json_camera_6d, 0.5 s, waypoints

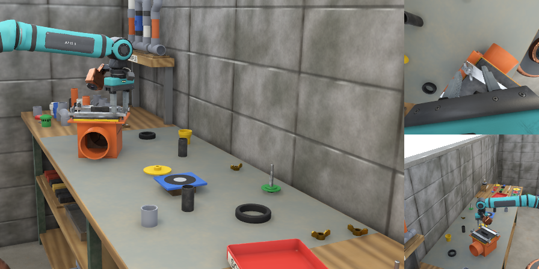R -311 -97 1873, -2 97 24, -63 17 -76, 46. Camera 547, 2 -97 -24
{"arm": {"position": [-0.311, -0.097, 1.873], "rotation": [0.776, 0.164, -0.609, -0.631, 0.172, -0.757], "gripper": 0.046}}

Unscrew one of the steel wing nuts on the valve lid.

{"arm": {"position": [-0.346, -0.093, 1.848], "rotation": [0.761, 0.168, -0.626, -0.648, 0.169, -0.743], "gripper": 0.046}}
